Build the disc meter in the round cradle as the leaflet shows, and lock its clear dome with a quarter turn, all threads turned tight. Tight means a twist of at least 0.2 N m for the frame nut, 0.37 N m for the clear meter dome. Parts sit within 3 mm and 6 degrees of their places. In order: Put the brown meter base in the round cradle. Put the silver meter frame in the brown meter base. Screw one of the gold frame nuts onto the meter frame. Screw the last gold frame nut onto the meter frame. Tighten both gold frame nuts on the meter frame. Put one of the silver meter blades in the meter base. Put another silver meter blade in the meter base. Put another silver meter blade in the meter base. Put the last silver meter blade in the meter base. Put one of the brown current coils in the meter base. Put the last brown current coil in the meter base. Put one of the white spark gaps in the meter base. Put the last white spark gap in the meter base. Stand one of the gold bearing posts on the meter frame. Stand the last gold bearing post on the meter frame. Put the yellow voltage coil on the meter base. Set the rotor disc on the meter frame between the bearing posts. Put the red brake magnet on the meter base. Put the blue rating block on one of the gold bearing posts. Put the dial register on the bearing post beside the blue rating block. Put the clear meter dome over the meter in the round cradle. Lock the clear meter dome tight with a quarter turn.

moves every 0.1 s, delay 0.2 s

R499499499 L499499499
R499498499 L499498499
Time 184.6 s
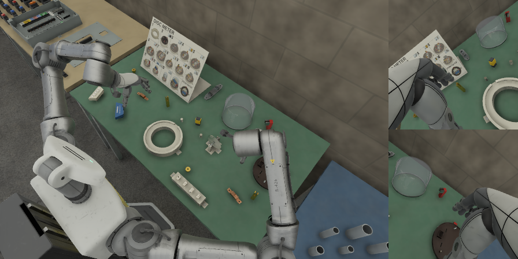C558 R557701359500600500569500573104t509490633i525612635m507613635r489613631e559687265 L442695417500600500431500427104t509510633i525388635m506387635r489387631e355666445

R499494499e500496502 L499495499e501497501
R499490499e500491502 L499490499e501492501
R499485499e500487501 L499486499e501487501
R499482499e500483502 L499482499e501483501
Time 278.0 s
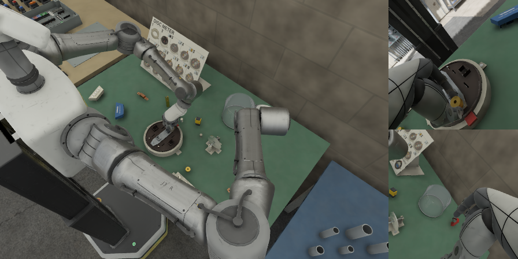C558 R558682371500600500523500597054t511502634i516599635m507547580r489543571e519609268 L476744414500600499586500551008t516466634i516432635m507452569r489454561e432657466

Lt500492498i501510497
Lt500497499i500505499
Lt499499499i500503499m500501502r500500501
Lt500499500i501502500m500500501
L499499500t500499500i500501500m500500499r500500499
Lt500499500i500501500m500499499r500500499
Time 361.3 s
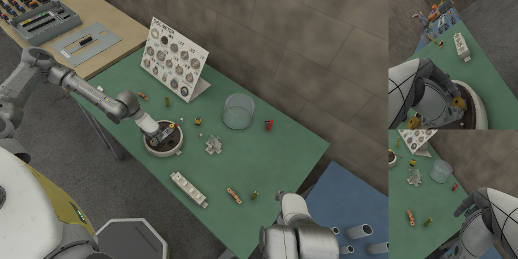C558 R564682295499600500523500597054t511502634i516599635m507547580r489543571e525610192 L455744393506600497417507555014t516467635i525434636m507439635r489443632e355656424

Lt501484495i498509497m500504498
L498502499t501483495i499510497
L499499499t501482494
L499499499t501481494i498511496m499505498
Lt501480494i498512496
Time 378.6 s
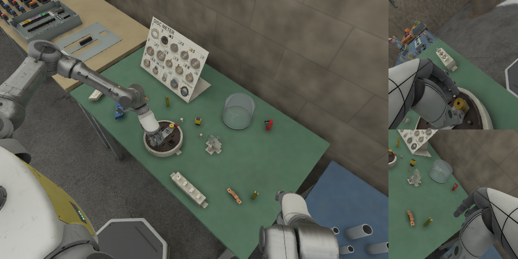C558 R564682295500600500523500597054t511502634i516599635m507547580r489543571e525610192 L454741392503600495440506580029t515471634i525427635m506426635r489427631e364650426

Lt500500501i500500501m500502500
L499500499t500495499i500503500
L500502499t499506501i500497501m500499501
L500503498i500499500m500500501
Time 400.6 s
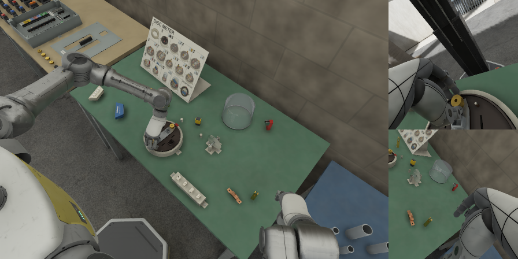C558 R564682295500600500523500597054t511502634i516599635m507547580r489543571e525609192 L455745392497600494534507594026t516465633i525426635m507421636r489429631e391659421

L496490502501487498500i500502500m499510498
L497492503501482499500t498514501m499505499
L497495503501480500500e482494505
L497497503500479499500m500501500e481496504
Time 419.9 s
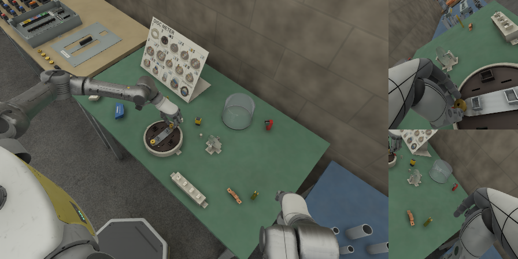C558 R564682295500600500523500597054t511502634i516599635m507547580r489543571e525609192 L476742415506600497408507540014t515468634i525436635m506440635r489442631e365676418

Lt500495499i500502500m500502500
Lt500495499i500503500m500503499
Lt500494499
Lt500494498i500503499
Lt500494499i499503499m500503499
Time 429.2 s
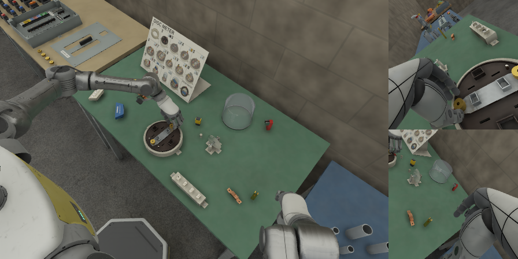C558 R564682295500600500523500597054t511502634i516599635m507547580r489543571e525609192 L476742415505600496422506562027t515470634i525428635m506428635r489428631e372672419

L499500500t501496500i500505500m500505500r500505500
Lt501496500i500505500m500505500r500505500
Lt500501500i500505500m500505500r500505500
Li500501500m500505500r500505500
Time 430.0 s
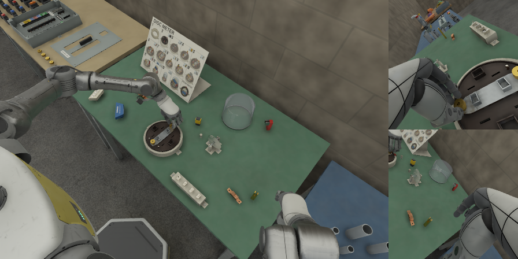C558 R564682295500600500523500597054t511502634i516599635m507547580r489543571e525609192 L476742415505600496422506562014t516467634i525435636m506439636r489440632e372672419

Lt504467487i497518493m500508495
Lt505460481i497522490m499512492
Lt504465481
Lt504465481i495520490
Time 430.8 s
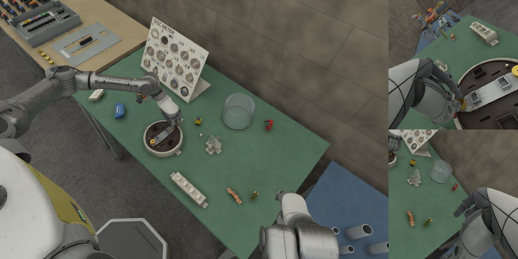C558 R564682295500600500523500597054t511502634i516599635m507547580r489543571e525609192 L475742416505600496422506562000t519449629i526438635m505446633r489444631e372672419

Lt501480489m500503500
Lt497514508i506500501m501493506
Lt497511507i503504500
L498501499i501505500
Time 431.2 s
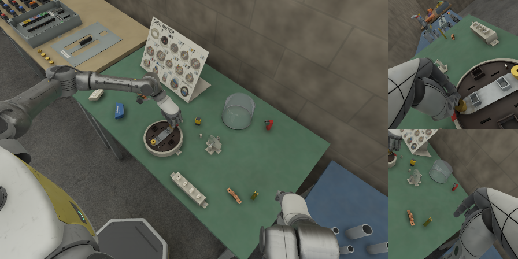C558 R564682295499600500523500597054t511502634i516599635m507547580r489543571e525610192 L476742415505600496422506562000t520444627i523438635m505453630r489444632e372672419

L498502499t498504502i499506498m501496502r500502500
L498503500r500503500
Lt499502501i499506497m500499501r500504500
L499500500t499502501
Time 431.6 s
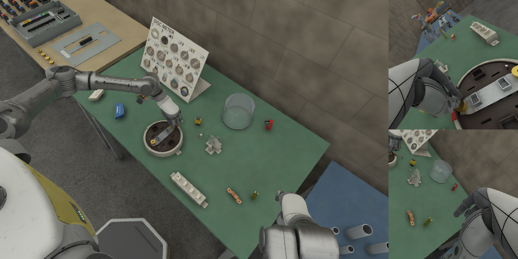C558 R564682295500600500523500597054t511502634i516599635m507547580r489543571e525609192 L476742415505600496422506562000t519447631i525438636m506450633r489446632e372672419

Lt499503501
Lt499502501m500497501r500496500
Lt499501500i498507498
Lt499499500i498508498m500498501
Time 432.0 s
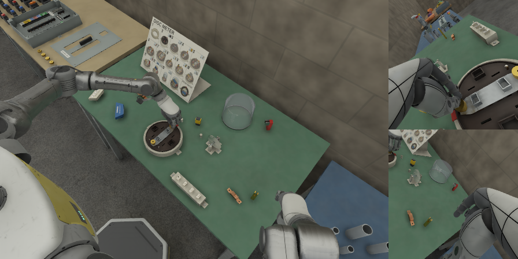C558 R564682295499600500523500597054t511502634i516599635m507547580r489543571e525610192 L476742415505600496422506562000t519447631i526438636m506451633r489449632e372672419

Lt499499500r500499500
Lt499502501i499506498m500496502r500498500
Lt497512502i499499498m501489502r500491500
L499499500t496520503i500492499m501486502r500491499
Lt496522503i500492499m501481502r500488500
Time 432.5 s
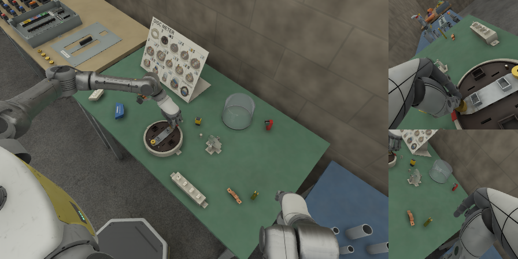C558 R564682295500600500523500597054t511502634i516599635m507547580r489543571e525610192 L476742415505600496422506562000t519447631i525438636m506450633r489444631e372672419

L498500500t497520503r500491500
Lt497516502
Lt499508501
Lt500500501
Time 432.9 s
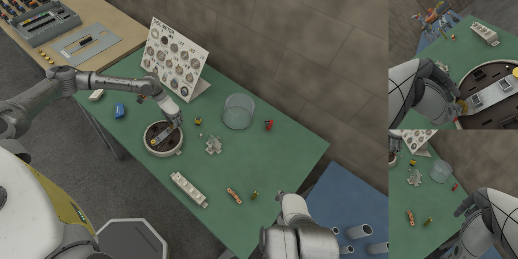C558 R564682295500600500523500597054t511502634i516599635m507547580r489543571e525610192 L476741415505600496422506562018t516465633i525431635m507432635r489431631e372672419

Lt501497500
L498499500
L497500500
L498502500t500499500
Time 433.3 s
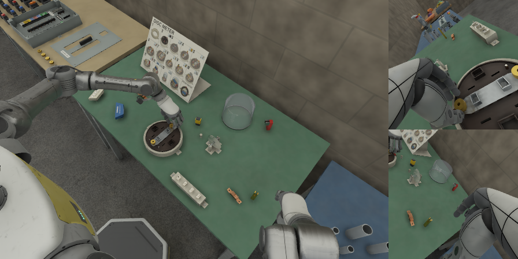C558 R564682295500600500523500597054t511502634i516599635m507547580r489543571e525609192 L476742415505600496422506562026t515471635i525430635m507430635r489429631e372672419

hold
hold
Lt500499500i500499500
Lt501495500i500503500m500504500r500504500
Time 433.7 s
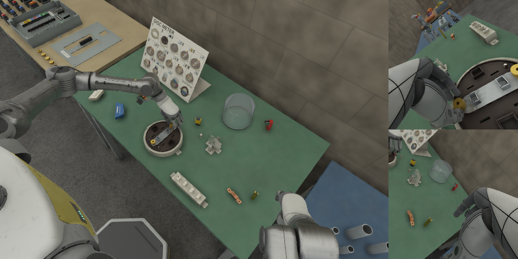C558 R564682295500600500523500597054t511502634i516599635m507547580r489543571e525609192 L476742415505600496422506562024t515470634i525430635m507430635r489429631e372673419

Lt501495500r500505500
L498500500t500497500i500504500m500505500r500505500
Lt500501499i500504500m500505500r500505500
Li500499500m500505500r500505500
Lt500501500m500505500r500505500
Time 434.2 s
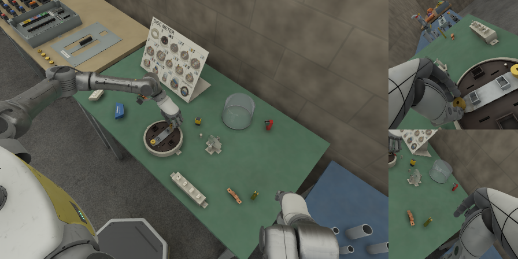C558 R564682295500600500523500597054t511502634i516599635m507547580r489543571e525609192 L476743415505600496422506562017t516466635i525432635m507434635r489433631e372673419

Lt501492498i499504499m499501499
Lt501491498
Lt501492498
Lt500494499m500501499
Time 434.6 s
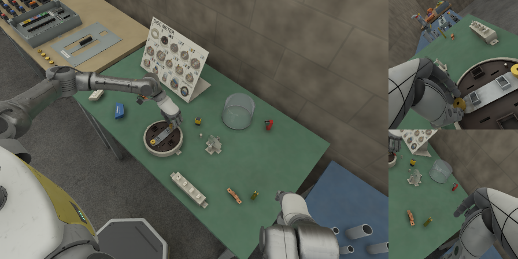C558 R564682295500600500523500597054t511502634i516599635m507547580r489543571e525609192 L476743415505600496422506562016t516468634i525433635m507437635r489439631e372673419

Lt500495499
Lt500495499
Lt500495499i499504499m500501500
Lt500495499
Lt499494499
Lt499494499
L499501499t499494498
Lt499495498
L499502500t499495498
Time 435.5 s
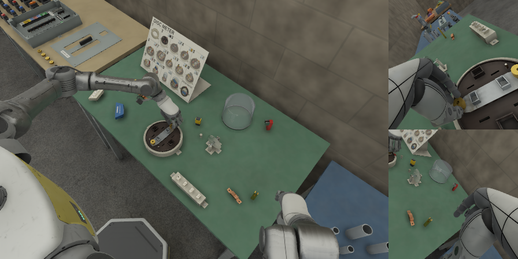C558 R564682295500600500523500597054t511502634i516599635m507547580r489543571e525610192 L476742415505600496422506562014t516465634i525434635m506437634r489440631e372673419

Lt499495499i500505499
L498502500t499494499
L498503500t499494499m500500501
Lt499494499
L498504500t499494498
Lt498494498
L498504499t498494498i499505498
L498505500t498493498i499506498
Lt499491498
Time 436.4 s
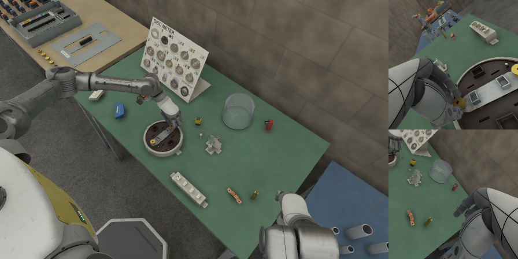C558 R564682295500600500523500597054t511502634i516599635m507547580r489543571e525610192 L476743415505600496422506562014t516466634i525434636m506437635r489440631e372673419

Lt499490497i498507498m500502499
Lt499489497i498509497
Lt499488497
Lt499489497
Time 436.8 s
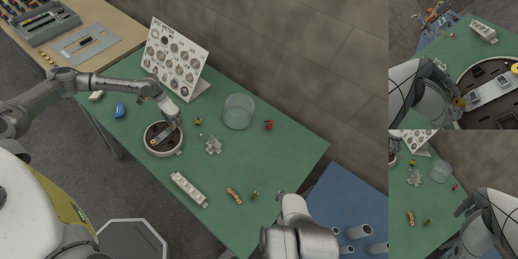C558 R564682295500600500523500597054t511502634i516599635m507547580r489543571e525610192 L476744415505600496422506562015t516465634i525433635m506437635r489440631e372673419

L499501499t499495499i499504499m500501500
L499500499t500501500i500500501m500500501
L498498499i500499500m500499500r500499500
L498495500t500501500i500499500
L498493500i500499499m500499499r500498500
L499491499
L499493499m500497500r500497500
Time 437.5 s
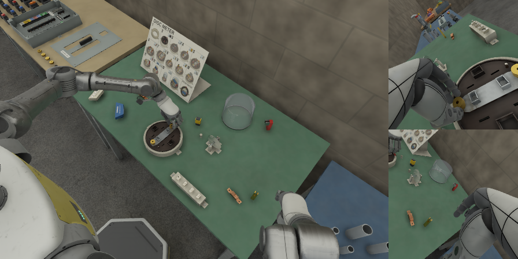C558 R564682295499600500523500597054t511502634i516599635m507547580r489543571e525610192 L476743415505600496422506562018t516467634i525431636m506436635r489439631e372673419

L499496500m500496500r500494500
Li500501500r500494500
hold
Li499500500m501500500r500501500
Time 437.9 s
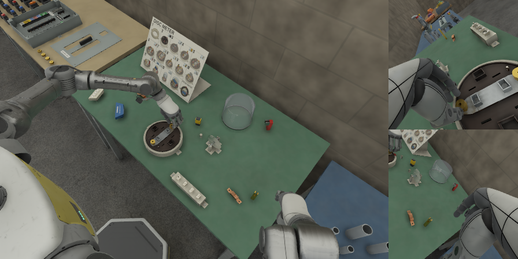C558 R564682295500600500523500597054t511502634i516599635m507547580r489543571e525609192 L476740415505600496422506562020t516467634i525431635m506432635r489434631e371672419

Lt501496500i500503500m500504500r500505500
Li500504500
Lt501496500m500505500r500505500
Lt501497500i500504500m500505500
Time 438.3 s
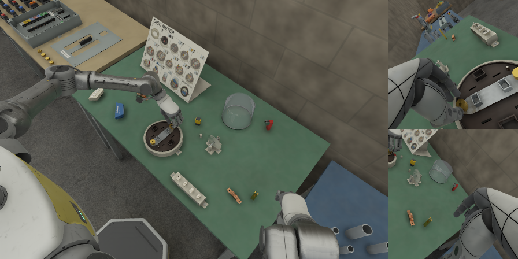C558 R564682295500600500523500597054t511502634i516599635m507547580r489543571e525609192 L476740415505600496422506562016t516466634i525433635m506434635r489435631e372672419

Lt500497500i500504500
Li500502500m501500500
Lt501490497i499506498m500503499
Lt500500501i500501500m500501500
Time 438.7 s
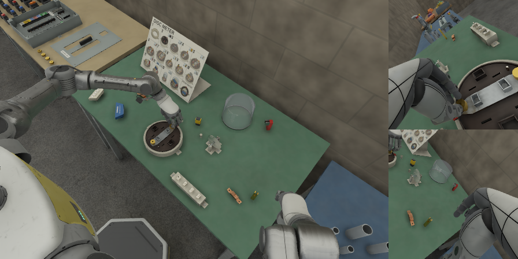C558 R564682295500600500523500597054t511502634i516599635m507547580r489543571e525609192 L476740415505600496422506562007t517461634i525438635m506439635r489439631e372672419

Lt500497500i500501500
Lt501489496i499506498m500503499
Lt500501500i500499500m500499500
Li500498501
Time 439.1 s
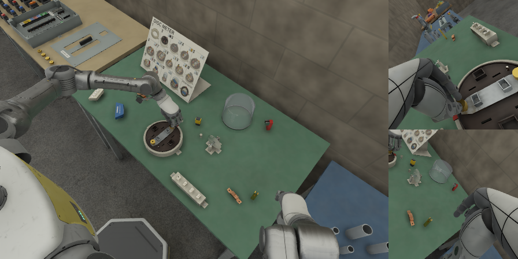C558 R564682295500600500523500597054t511502634i516599635m507547580r489543571e525609192 L476740415505600496422506562002t517458634i525440635m506440635r489439631e372672419

Lt499506502
hold
hold
L497501499
L496502499
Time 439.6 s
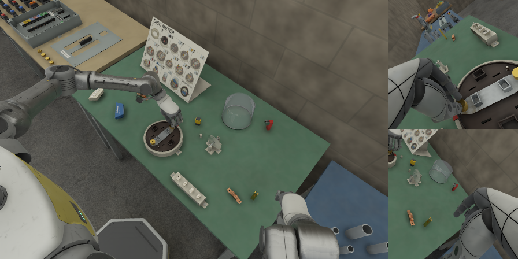C558 R564682295500600500523500597054t511502634i516599635m507547580r489543571e525609192 L476740415505600496422506562004t517459634i525439635m506439635r489439631e372672419

L497502499
L498502499
L498504499
L498505500
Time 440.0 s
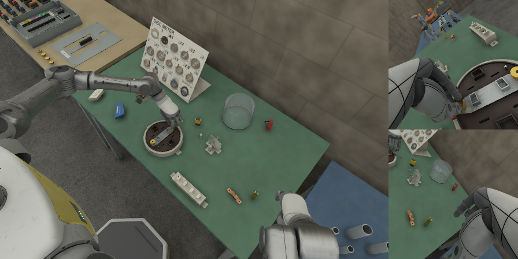C558 R564682295500600500523500597054t511502634i516599635m507547580r489543571e525609192 L475741415505600496422506562004t517460634i524440635m506439635r489439631e371672419

L498508500
L498510500
L498512500i501499501
L498515500i501498501m500500501
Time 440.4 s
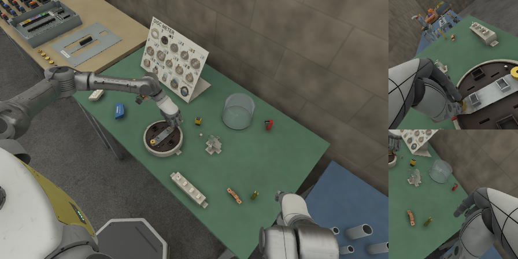C558 R564682295500600500523500597054t511502634i516599635m507547580r489543571e525610192 L475741415506600496422507562004t517460634i524440635m506440635r489439631e371673419

L497517500
L497519501
L497521501i501497501m500499501
L497522501i501496501
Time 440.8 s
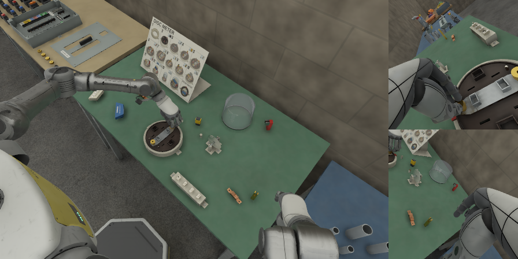C558 R564682295500600500523500597054t511502634i516599635m507547580r489543571e526610192 L475741414506600497422507562004t517461634i525441635m506440635r489439631e372673419

Lt500498500i501496502
Li501496502
Li501495502
hold
L497522501500501501500
L497524501500506501500i501494502m500498501
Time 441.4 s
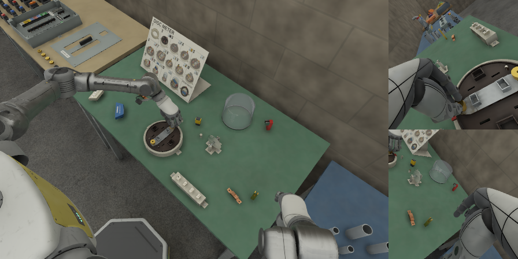C558 R564682294500600500523500597054t511502634i516599635m507547580r489543571e526611193 L475741415506600496422507562004t517460634i525441635m506440635r489439631e372673419

L497525501500512502500
L498524500500515502500i501497501m500499502
L499524500499515501500i500502500m500498502r500501500
L499524500499515501500t500497499i499507498m500500501r500505500
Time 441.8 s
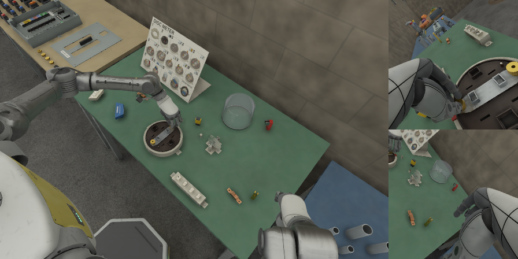C558 R564682294500600500523500597054t511502634i516599635m507547580r489543571e526610193 L475742415506600497429506570005t517458634i526436636m506438634r489439631e374673419

L498524500499516501500t500492497i498510496m500501500
L499523499499516502500t501490497i498511496
L499523499499516502500t501485495i498512496m500503500
L499523499499516501500t502479491i497516494m500505499
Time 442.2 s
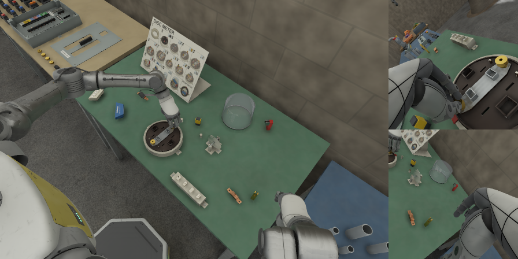C558 R564682294500600500523500597054t511502634i516599635m507547580r489543571e526610193 L475742415505600496447506584002t518456632i525438636m506439633r489443631e381673418

L499523499499515501500t502478491e523504492
L499523499499510501500t502480492i497515494m500503499
Lt501482493i498514494
Lt501486495i498512495m501498501
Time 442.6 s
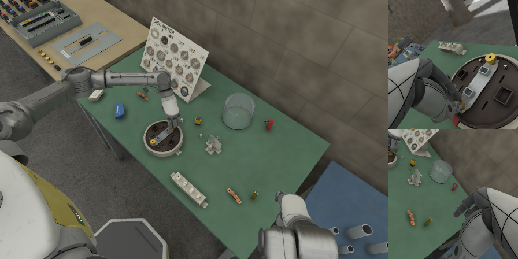C558 R564682294500600500523500597054t511502634i516599635m507547580r489543571e526610193 L475742415503600494464506593000t518456633i525438636m506444632r489444631e389671417

L499523498500501500500t501489496i498511496
Lt500490497i498510497m500498502
L499522498t500490497m500498501
L499517498t500490497
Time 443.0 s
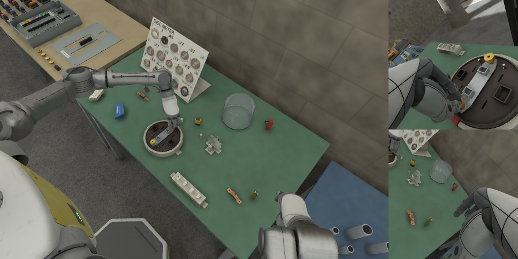C558 R564682295500600500523500597054t511502634i516599635m507547580r489543571e526610193 L475742415503600494465506594000t518455632i525438636m506443632r489444631e390671417

L499511498t500490497
L500506498t500491497m500498501
L499500498t500492497
L499497498t500493498i499509497m500498501
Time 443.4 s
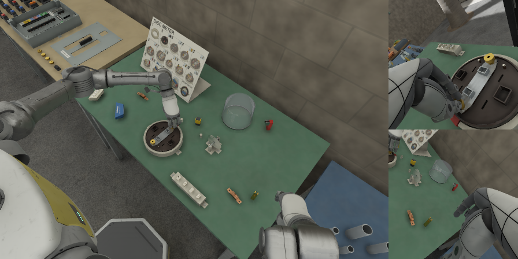C558 R564682295500600500523500597054t511502634i516599635m507547580r489543571e526611192 L475742415502600494466506594000t518455633i525438636m506442633r489444631e390671417

L499494498t500494498i499508497
L497489497t500494498i499507498m500498501
L495485495t500495498i498505498
L490487490500498500500t500497499i499503499r500495500
